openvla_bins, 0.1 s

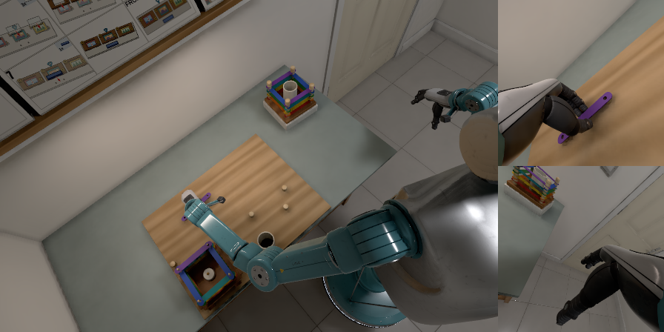R 617 -185 1017, 12 44 89, -31 -84 45, 96, tips 15 -12 123, 21 106 124, 4 106 125. L -201 151 1122, 9 41 91, 69 63 -36, 16, tips 15 -32 124, 21 -63 125, 4 -62 125. Base. Camera 1070, -12 -43 -89

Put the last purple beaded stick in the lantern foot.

128 128 128 128 128 128 255 128 128 128 128 128 128 128 128 128 128 128 128 128 128 128 1 128 128 128 128 129 127 128 129 127 128 128 128
